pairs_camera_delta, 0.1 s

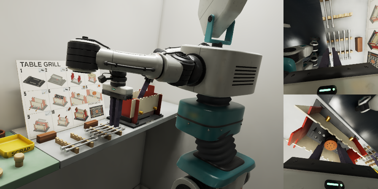R -12 22 1223, -42 88 22, -7 21 -98, 56. L -117 123 951, -11 97 21, -82 -21 53, 14. Base. Camera 397, 12 -97 -21

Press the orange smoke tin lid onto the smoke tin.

R: position x=-1 y=+6 z=+1 rotation rx=+0.0 ry=+0.1 rz=-0.1 grip=-10 | L: position x=+0 y=+0 z=+0 | base forward=+0 left=+0 turn_left=+0.0
